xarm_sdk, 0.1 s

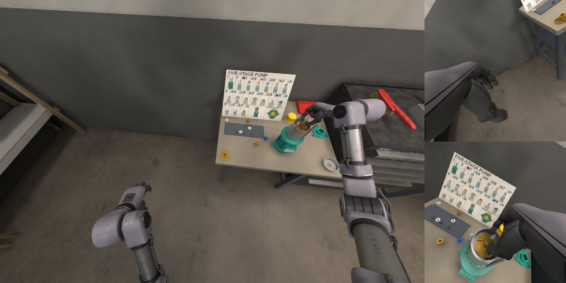R 583 -524 1023, 3 20 -98, 98 -20 -1, 15, tips 15 26 124, 22 67 126, 5 44 73, -11 40 66, -27 38 59. L 346 262 915, -1 6 -100, -100 2 1, 59, tips 15 -10 125, 24 -84 126, 5 -84 125, -14 -85 122, -36 -84 109. Base. Camera 225 -9 1574, 48 -7 -87, -14 -99 0
right.set_servo_cartesian([582.5, -524.3, 1023.4, -179.2, -11.8, 78.5])
right.set_gripper_position(129)
right.move_thumb(14.7, 25.9, 124.1)
right.move_index(22.3, 67.3, 125.7)
right.move_middle(5.0, 43.7, 73.5)
right.move_ring(-11.3, 40.2, 65.7)
right.move_little(-27.0, 37.6, 59.1)
left.set_servo_cartesian([346.4, 261.9, 914.7, 179.2, 3.2, -91.2])
left.set_gripper_position(527)
left.move_thumb(15.2, -9.7, 124.7)
left.move_index(23.9, -84.2, 125.8)
left.move_middle(5.0, -84.1, 125.1)
left.move_ring(-14.2, -84.9, 121.6)
left.move_little(-35.9, -84.3, 109.4)
base.move(0.0, 0.0, 0.0)

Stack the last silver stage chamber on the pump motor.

right.set_servo_cartesian([581.8, -524.1, 1046.0, -179.1, -11.8, 78.5])
right.set_gripper_position(126)
right.move_thumb(14.6, 26.0, 124.1)
right.move_index(22.8, 66.8, 125.8)
right.move_middle(5.0, 43.8, 73.7)
right.move_ring(-11.4, 40.3, 65.7)
right.move_little(-27.3, 37.6, 59.1)
left.set_servo_cartesian([346.2, 262.0, 914.6, 179.2, 3.2, -91.2])
left.set_gripper_position(529)
left.move_thumb(15.3, -9.4, 124.7)
left.move_index(23.6, -84.4, 125.8)
left.move_middle(5.0, -84.2, 125.1)
left.move_ring(-14.4, -84.6, 121.6)
left.move_little(-35.5, -84.4, 109.4)
